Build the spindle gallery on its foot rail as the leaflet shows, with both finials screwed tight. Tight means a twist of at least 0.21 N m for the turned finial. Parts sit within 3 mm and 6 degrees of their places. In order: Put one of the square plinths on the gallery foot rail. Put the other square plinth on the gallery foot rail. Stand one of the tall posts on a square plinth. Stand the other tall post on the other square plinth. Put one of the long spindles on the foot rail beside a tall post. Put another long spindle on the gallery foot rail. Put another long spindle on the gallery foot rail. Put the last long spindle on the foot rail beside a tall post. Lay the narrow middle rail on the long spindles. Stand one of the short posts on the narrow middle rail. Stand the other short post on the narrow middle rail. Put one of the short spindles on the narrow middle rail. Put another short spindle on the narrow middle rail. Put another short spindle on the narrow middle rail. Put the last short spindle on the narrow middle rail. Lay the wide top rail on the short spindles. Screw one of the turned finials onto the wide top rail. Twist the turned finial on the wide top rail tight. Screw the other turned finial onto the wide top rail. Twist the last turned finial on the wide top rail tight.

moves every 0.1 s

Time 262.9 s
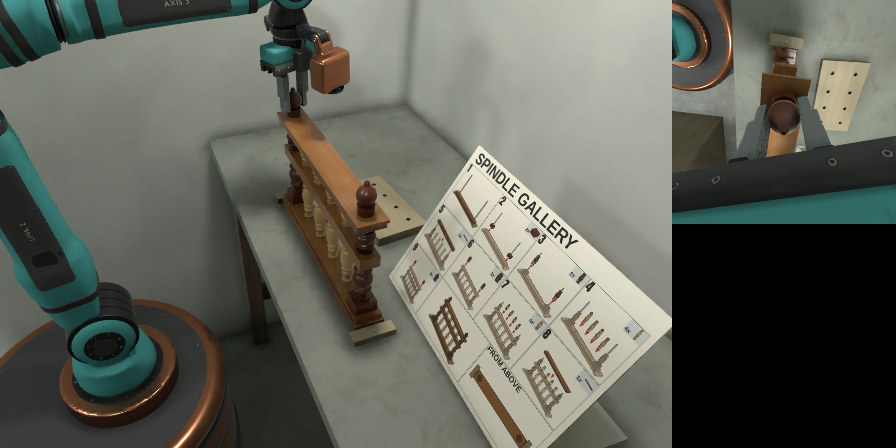C537 R480616496500600500580500560031

R499499499500573500500
R499499499500572500500
R499499499500572500500
R499499499500572500500
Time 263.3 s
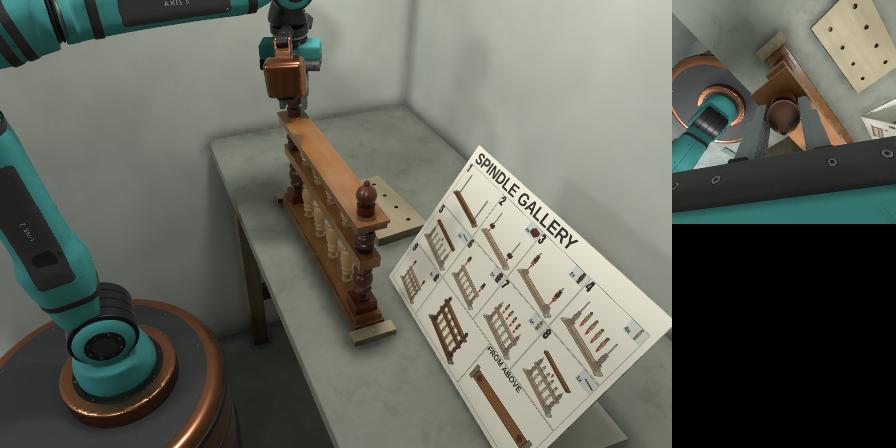C537 R480616496500600500599500484031

R499499499500573500500
R499499499500568500500
R499499499500548500500
hold
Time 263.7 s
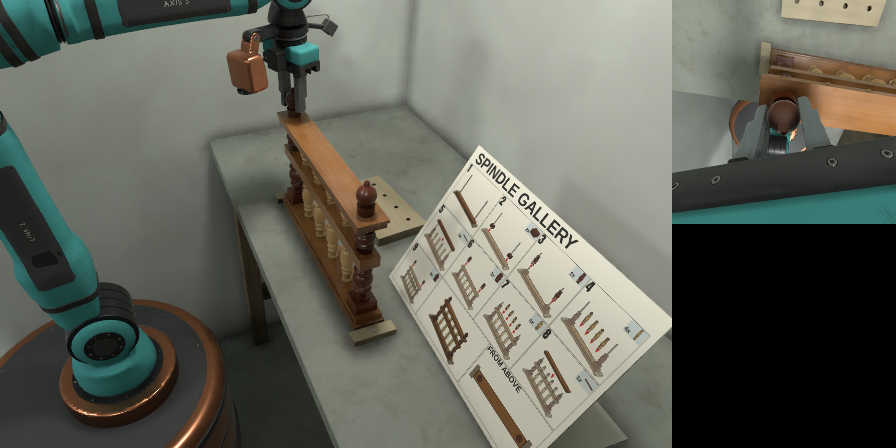C537 R480616496500600500569500428031

hold
R499499498500504500500
hold
hold
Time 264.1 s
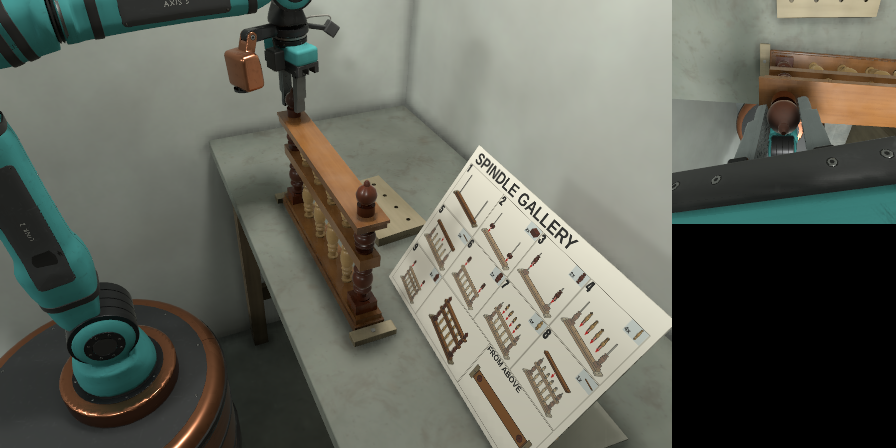C537 R480616496500600500562500422031

R499499499500500500500
hold
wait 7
R499499499500500500514
R499499499500500500511
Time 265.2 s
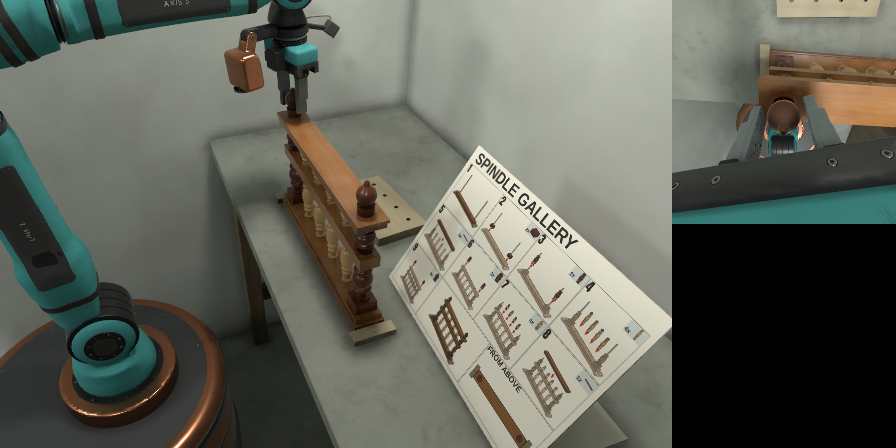C537 R480616496500600500562500422045

hold
hold
R499499500500493500500
R499499499500473500500
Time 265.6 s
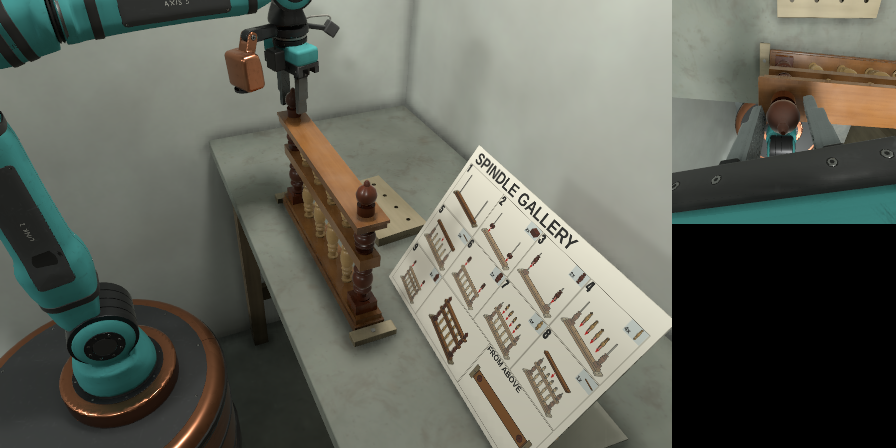C537 R480616496500600500566500425042

R499499499500452500500
R499499499500437500500
R499499499500431500500
R499499500500429500500
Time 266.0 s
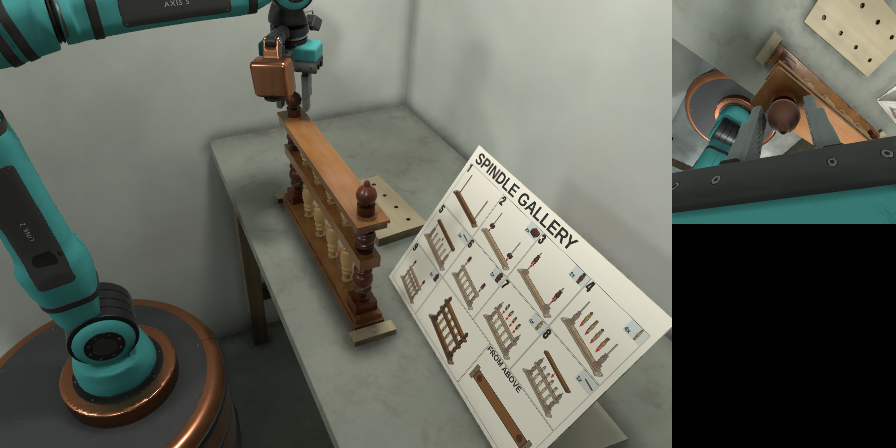C537 R480616496500600500598500482042

R499499500500429500500
R499499500500428500500
R499499499500428500500
R499499499500428500500
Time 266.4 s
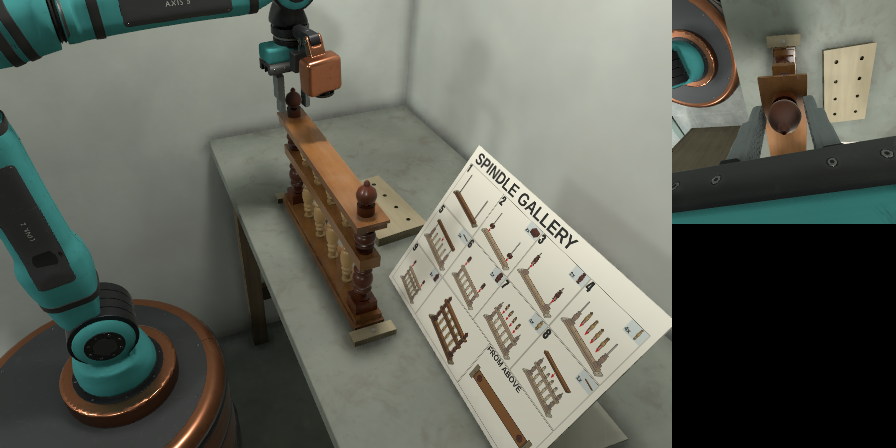C537 R480616496499600500581501559042

R499499499500428500500
R499499500501428500500
R499499500501428500500
R499499500501429500500
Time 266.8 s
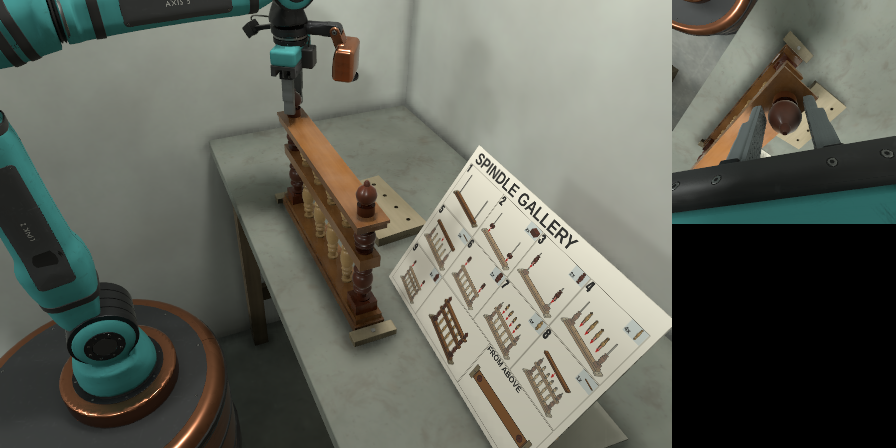C537 R480616496499600500512500599042

R499499499501429500500
R499499499501428500500
R499499499501428500500
R499499499500428500500
